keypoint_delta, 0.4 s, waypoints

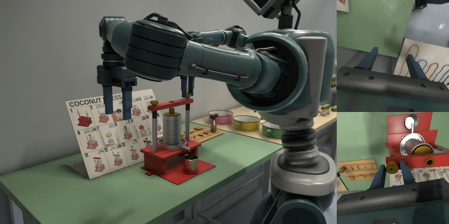R 76 209 1164, 0 100 0, -60 0 -80, 35. L -133 183 755, 0 100 0, 70 0 -71, 70. Base. Camera 485, 0 24 97, 100 0 0

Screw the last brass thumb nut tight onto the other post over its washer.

R500500500457500505543500494 L500500500 B500500500
